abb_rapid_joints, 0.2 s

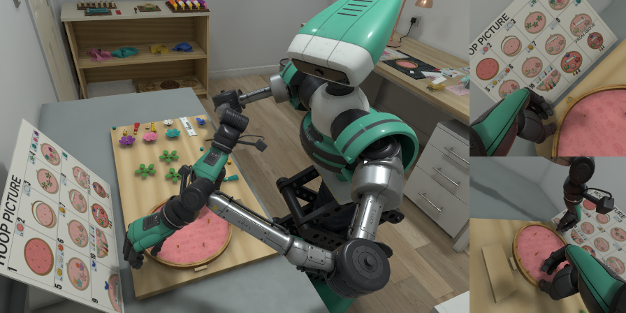R joints 79 17 -65 112 -136 81 -141, 476 113 874, 6 6 -100, 73 68 8, 15, tips 16 31 125, 23 61 125, 6 61 125, -10 40 66, -21 40 59. L joints 78 56 -54 99 53 -70 36, 646 260 875, 8 0 -100, -100 4 -8, 13, tips 15 -32 124, 21 -60 125, 4 -60 126, -12 -61 122, -28 -63 109. Torso joints 148. Base. Camera 583 724 1504, -21 -76 -61, -97 22 6
T_ROB_R: MoveAbsJ [78.9,17.3,-65.5,112.2,-135.6,81.0,-140.7], vmax, fine, tool0;
T_ROB_R: g_MoveTo 14.9;
T_ROB_R: Set_thumb [15.8,31.2,124.5];
T_ROB_R: Set_index [23.4,60.9,125.5];
T_ROB_R: Set_middle [6.2,61.4,125.4];
T_ROB_R: Set_ring [-10.2,40.1,65.8];
T_ROB_R: Set_little [-21.2,39.5,59.2];
T_ROB_L: MoveAbsJ [77.7,55.7,-54.2,99.2,53.4,-70.4,35.8], vmax, fine, tool0;
T_ROB_L: g_MoveTo 13.4;
T_ROB_L: Set_thumb [15.5,-31.8,124.4];
T_ROB_L: Set_index [21.0,-60.1,125.3];
T_ROB_L: Set_middle [4.1,-60.3,125.6];
T_ROB_L: Set_ring [-12.5,-61.1,121.8];
T_ROB_L: Set_little [-27.5,-63.0,109.3];
Set_torso [147.7];
Set_base [0.0,0.0,0.0];

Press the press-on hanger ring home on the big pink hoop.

T_ROB_R: MoveAbsJ [80.0,16.3,-63.4,112.1,-134.2,83.2,-141.3], vmax, fine, tool0;
T_ROB_R: Set_thumb [16.1,31.2,124.6];
T_ROB_R: Set_index [22.6,61.2,125.6];
T_ROB_R: Set_middle [6.3,61.4,125.3];
T_ROB_R: Set_ring [-10.2,40.0,65.9];
T_ROB_R: Set_little [-21.4,39.5,58.3];
T_ROB_L: MoveAbsJ [79.6,55.3,-53.5,99.0,54.5,-72.5,35.1], vmax, fine, tool0;
T_ROB_L: g_MoveTo 13.1;
T_ROB_L: Set_thumb [15.3,-31.7,124.5];
T_ROB_L: Set_index [21.0,-60.1,125.6];
T_ROB_L: Set_middle [4.1,-60.5,125.7];
T_ROB_L: Set_ring [-12.5,-60.8,121.8];
T_ROB_L: Set_little [-27.3,-63.4,109.3];
Set_torso [148.9];
Set_base [-0.2,0.1,0.0];
